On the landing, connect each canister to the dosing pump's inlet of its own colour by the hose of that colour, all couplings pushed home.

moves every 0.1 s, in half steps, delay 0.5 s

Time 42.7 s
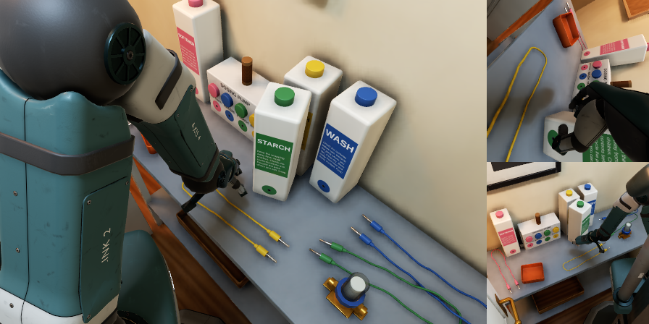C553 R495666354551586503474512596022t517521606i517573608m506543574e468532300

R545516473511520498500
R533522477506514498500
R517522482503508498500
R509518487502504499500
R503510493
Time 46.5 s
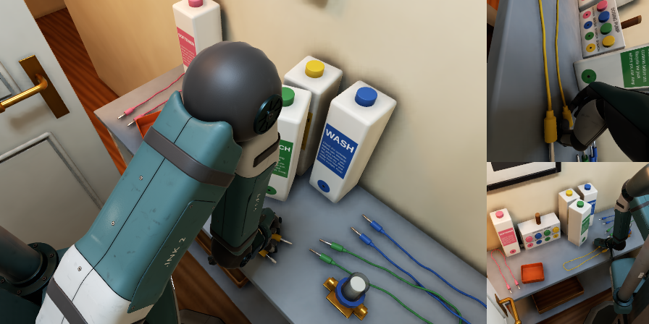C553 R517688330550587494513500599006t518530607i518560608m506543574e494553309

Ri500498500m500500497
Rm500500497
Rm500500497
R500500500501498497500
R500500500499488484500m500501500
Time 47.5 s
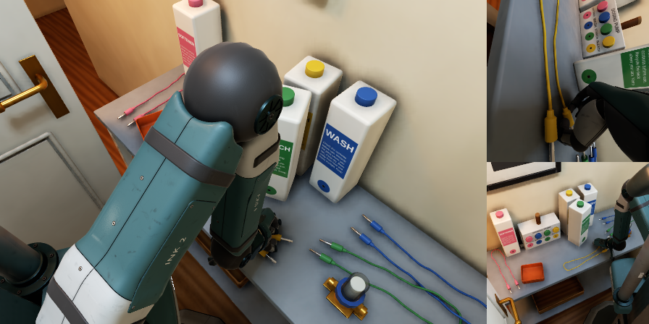C553 R517688330551586495511500599005t518531606i518559608m506544567e494553309

R500500500501494487500
R502500499499506513500
R503500501497516533500
R502500499498520537500
R500498500499514524500
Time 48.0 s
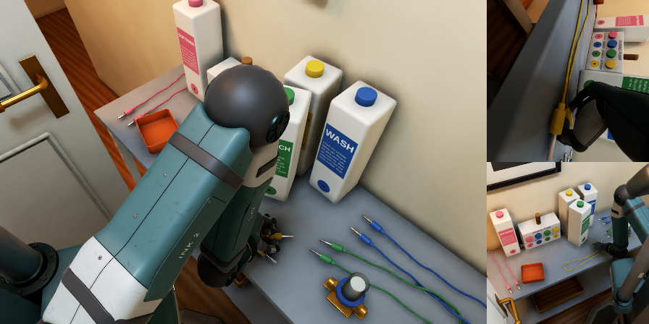C553 R517687330577564509489500599005t518531606i518559608m506544568e498564315

R500498500499506510500
hold
R500500500
hold
Rt500500499i500499500
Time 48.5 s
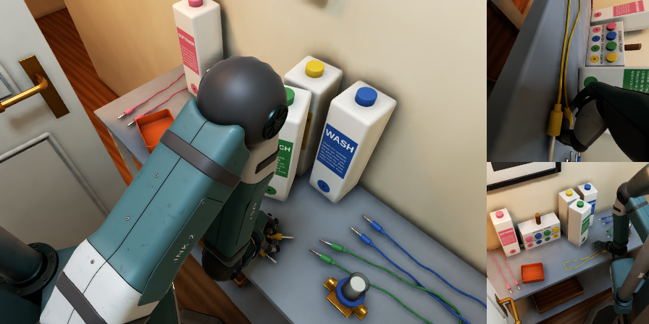C553 R517688330566575501498500600005t518532606i518559608m506544568e497560313

Rt500499500i500501500
Rt500497500i500503500
hold
Rt500498500
Rt500505500i501495500m500500507
Rt500505500i500495500
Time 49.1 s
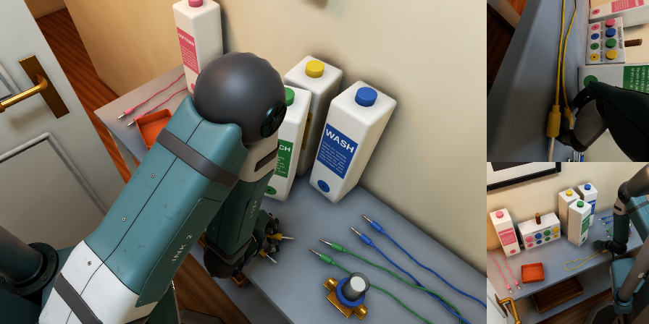C553 R517688330564577500500500600005t518531606i518559608m506544568e496558312

Rt500503500i500497500
Rt501505497i501495496m500501500
Rt501511494i502489493m500500497
Rt500508496i501493496
R500500500499502503500t500509496i501492497m500500497
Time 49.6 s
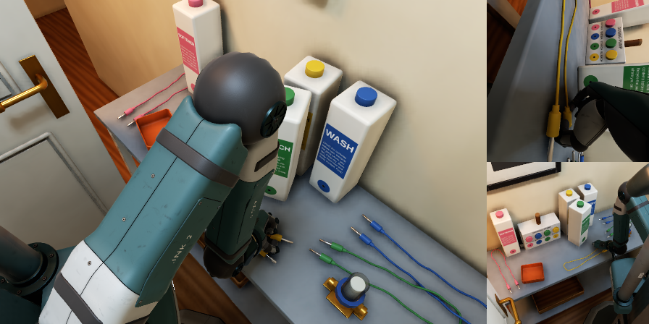C553 R517688330564577500500500600006t518530606i519560608m506543571e496558312

R500500500501514521500m500500497
R503498501503530538500m500500497
R503498501506542546500m500500497
R502498499509546547500
R502498499509542537500m500500497
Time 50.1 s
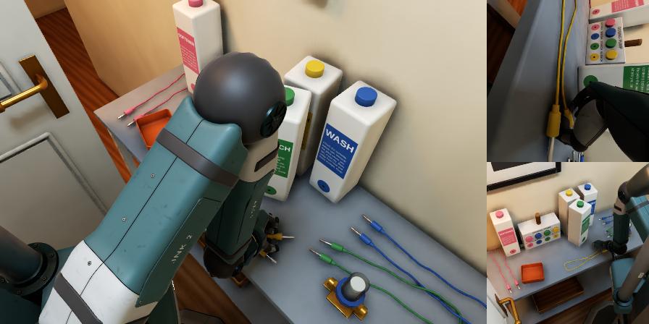C553 R517688330564577500500500600004t518532606i518559607m506544571e496558312

R500498500507532526500
R500500500504518514500m500500497
hold
hold
R499490498500500500500m500501498
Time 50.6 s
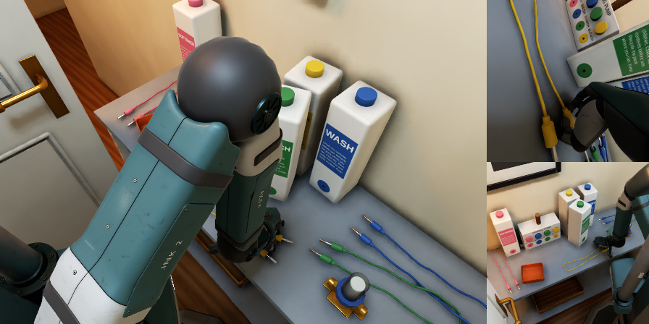C553 R516688329533594490531500595003t517533606i518559608m506544567e494550306

R497478499
R497464502500498500500
R494454506497494499500
R484448515493486497500
R471450526489476498500
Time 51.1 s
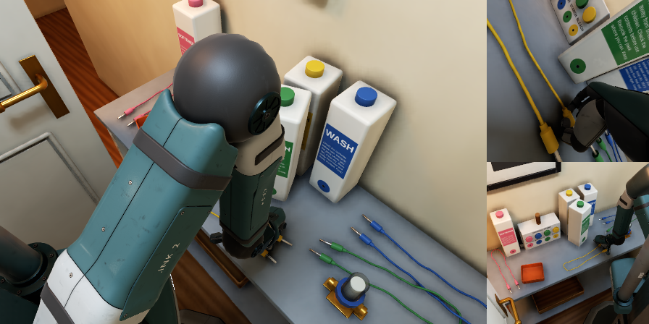C553 R516688329523597490541500591003t517533606i518559608m507544564e493548305

R460470538483466496500
R451494546481458496500
R442512554480452494500
R434518559478448492500t502509495i502490495
R426516562480444491500t502511494i503488494
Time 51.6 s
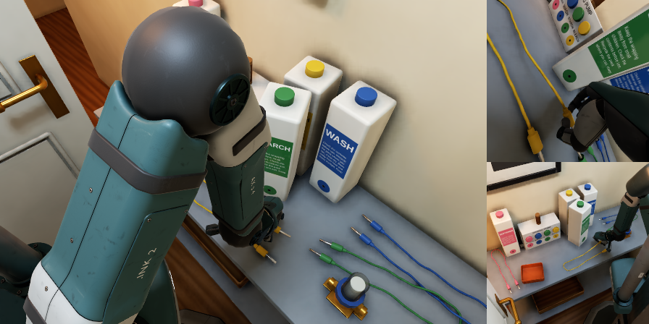C553 R513677331525596488534502594003t517533606i518559608m507545562e486539299

R422510564484442489500t502513492i503486492
R426504574485442488500t502515491i502485491
R435500584488446489500t502517490i501483490
R453498597488450489500t502518489i503483489
R469496603488454489500
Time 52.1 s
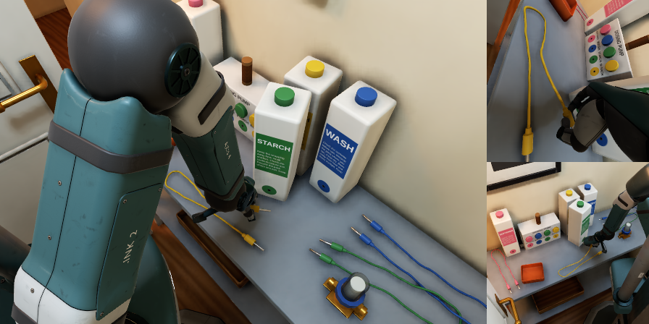C553 R500677344536592484494520598003t518533606i518559608m507545562e476537303

R480494598488460489500
R483494592489464490500
R487494582492468491500
R490498573495472492500
R493504564496480493500
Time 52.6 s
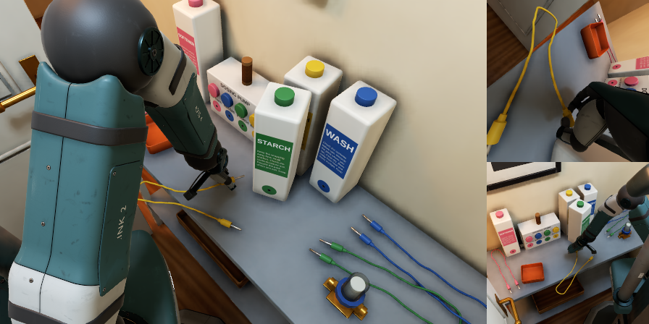C553 R486678366552585494452535580003t518534606i518558608m507545562e466540312

R497510554498486497500
R500514545499492498500
R502514537
R502512525502498499500t501516491i503484491
R502508518502498499500t501512493i503487493
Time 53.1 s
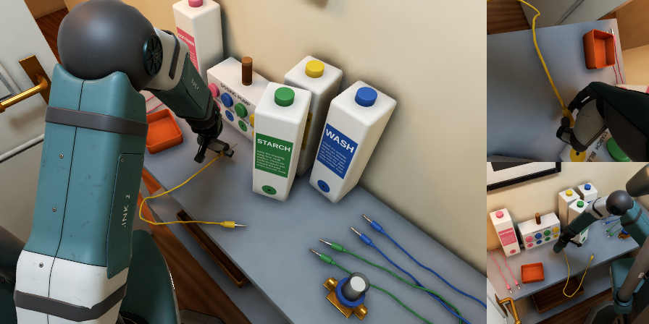C553 R484676389560580503434546559002t518534606i518558608m507545562e463548320

R501504509t500508495i501491495m500501499
Rt500507496i501492496
hold
Rm500500501
hold
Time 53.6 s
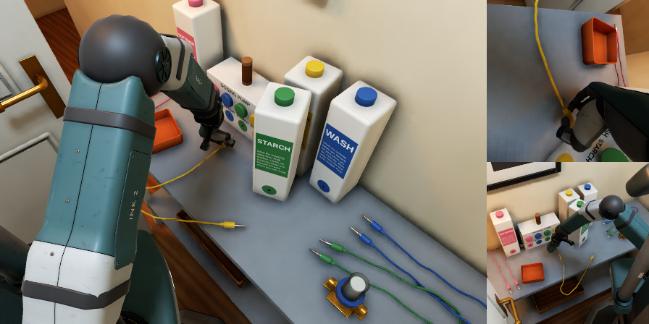C553 R484680399561579506432548555002t518534606i519558608m507545562e463555326

R500500500
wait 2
R508500495
R517500489497500499500
R524500485
R527500483496500498500
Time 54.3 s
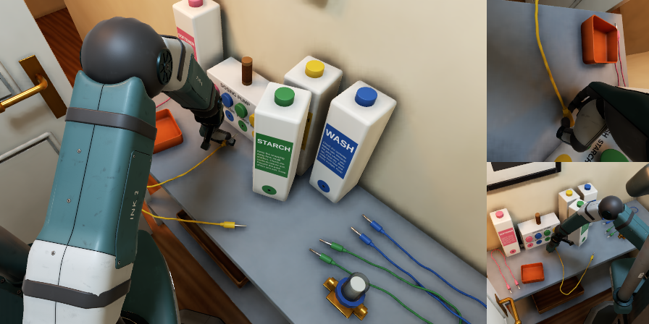C553 R484680399561579506432548555003t518533606i518559608m506546562e463556327

R527500483
R526500485496500498500
R523500488
R521500491
R518498498499500498500
R516498502
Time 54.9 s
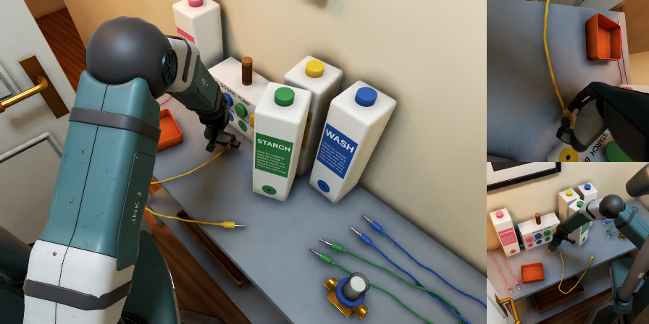C553 R488680397561579505432549554003t518533606i518559608m506546563e465556326

R510500505
R508500505
hold
hold
hold
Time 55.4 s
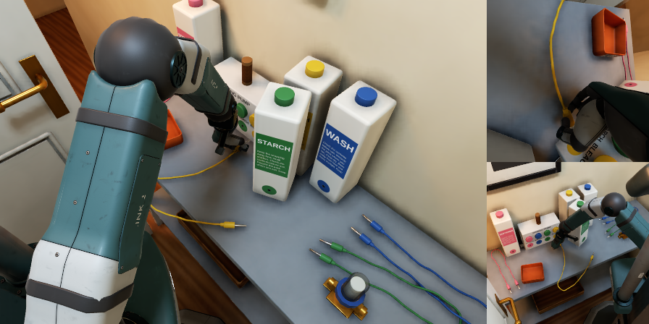C553 R494680394562578503433551553003t518533606i518559608m506546563e468556325

hold
hold
R500500500497502502500
R501502502495504503500
R506502506495504503500
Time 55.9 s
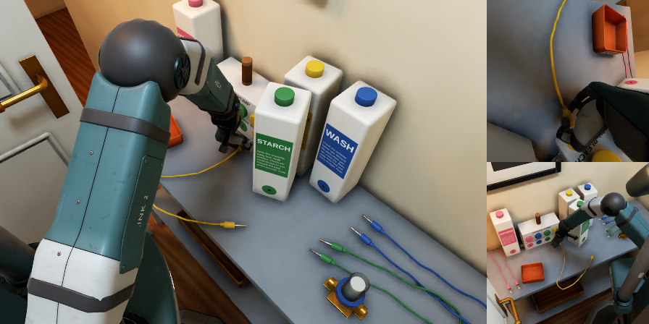C553 R496680395563578503433552553003t518533606i518559608m506546563e469556325

R509500506
R510498508
R507500507500500500500
R507500507
R507500507
R506498506
R505500504
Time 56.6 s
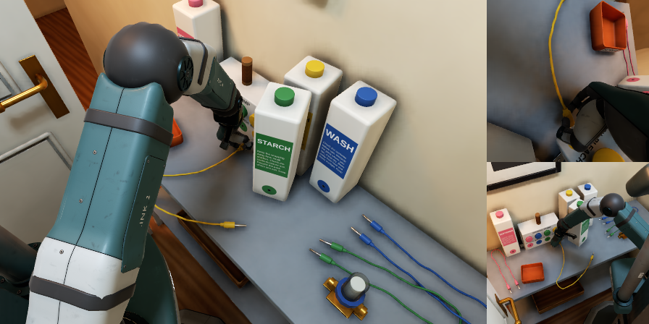C553 R497681396561579499433552553003t518533606i518559608m506546563e469558326

hold
R500500500
hold
hold
R502500503t500509495i502491495
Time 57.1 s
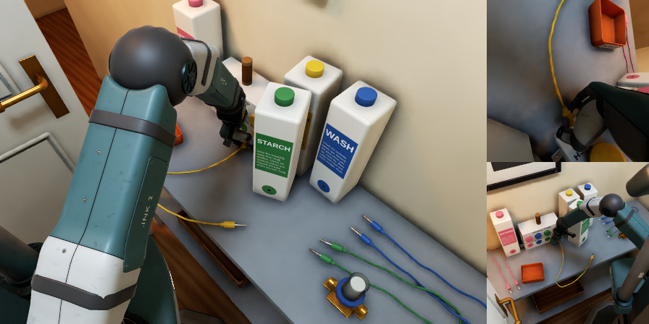C553 R499680397561579499433553553003t518533606i518559608m506546563e470559327

R506498506i502490495
R510498508t500510494
R510500508
R510500508500500500500t500511494i502488494
R511500510t501513492i503486492
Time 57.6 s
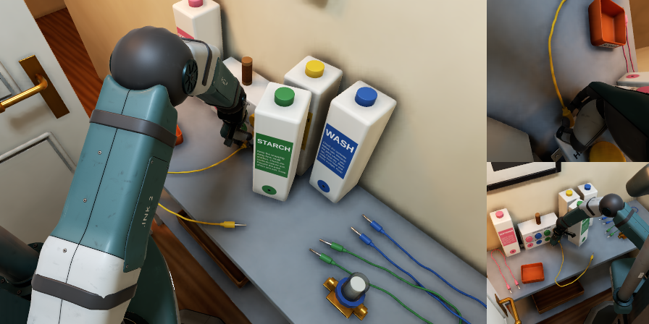C553 R499680398562579499433553553003t518533606i518559608m506546563e470559327

R511500510t501516491i503484491
R510500508t501518489i504482489
R507498507500500500500t501520488i504481488
Rt501522486i504479486
hold
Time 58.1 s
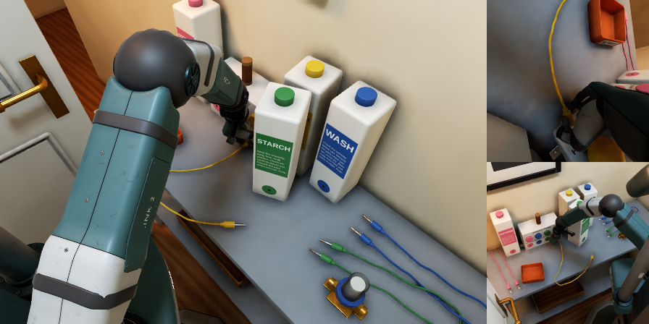C553 R501680399562579499434553553003t518534606i518559608m506546563e471561328

hold
hold
R502500503t501520487i504480487
R501500502t501515492i503485491
Rt500505497i501494497
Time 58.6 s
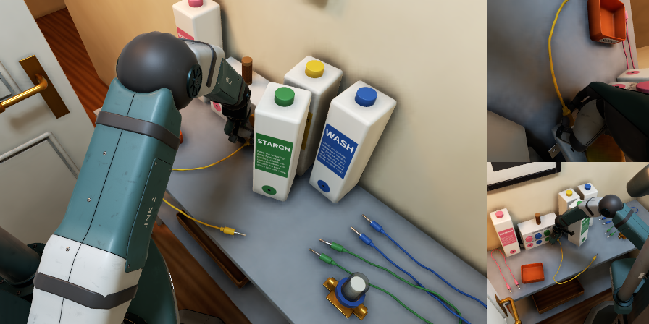C553 R502680400562579498434553552003t519534606i519558608m506546563e471562328

Rt500499500i500501500
R503498501t500496501i500503500
Rt500494501i500504500
Rt499493500i500506500m500499505
Rt498497500i499506500m500499506
R499500498i499503500m500500506
Rt499501500m500500506
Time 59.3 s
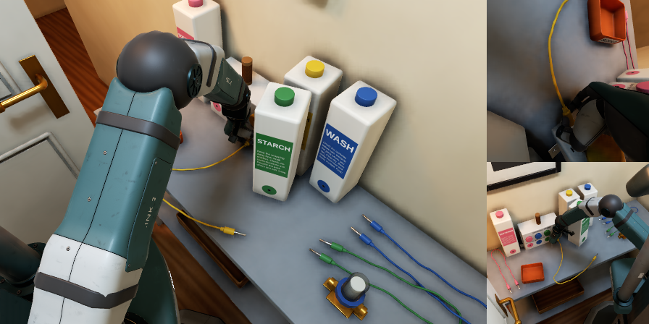C553 R502680400562579499434553552004t519534606i518559608m506546563e471561328

R490500492506506501500i500499500m500499505
R483498485509512503500t500503500i500498500m500499505
R478498481512514504500t501505498i501496498m500499502
R479500482511514502500t500503500i500497500m500500501
R488500489507510503500t500505498i501494498m500500499
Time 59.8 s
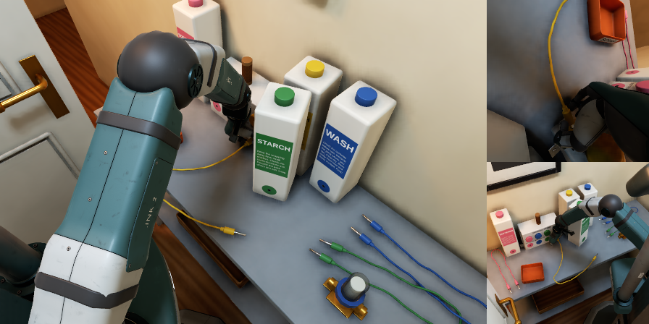C553 R502680400562579499434553553013t518527607i518567608m506545568e472561328

Rt500500501i500499501m500500501
Rt500504498i501495498m500500499
Rt500501501i500497501m500500501
Rt500503501i500496501
Ri500497501
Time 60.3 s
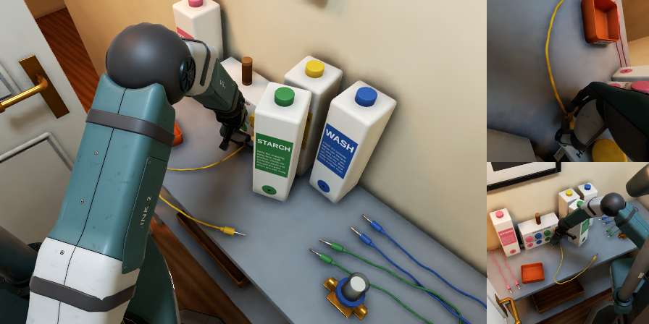C553 R498680397560580499438547563007t518531606i518563607m506543574e470557326

Rt500503500i501496500
Rt500503500i501495500
Rt500503500
Rt500498500i499500500
Rt501505497i501495497m500500498
